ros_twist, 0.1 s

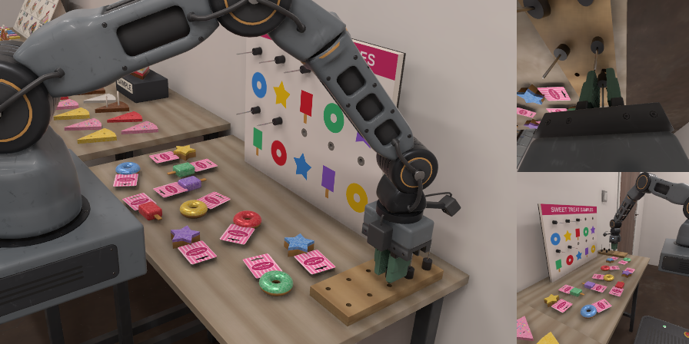R 543 -222 51, 1 0 -100, 0 -100 0, 15. Camera -63 -700 571, 52 73 -43, 82 -57 3

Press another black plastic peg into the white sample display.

twist: {linear: {x: -0.002, y: 0.088, z: 0.114}, angular: {x: -0.13, y: -0.49, z: 0.00}}
gripper: {position: 0.000}
